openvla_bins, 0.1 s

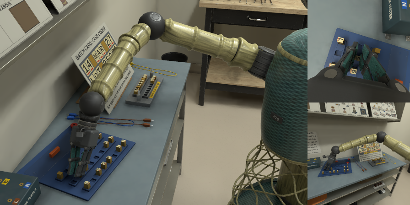R -262 230 1323, -23 97 3, -91 -22 36, 15. Base. Camera 939, 1 -85 -52

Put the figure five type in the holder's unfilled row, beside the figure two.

128 126 127 128 128 128 19 128 128 128
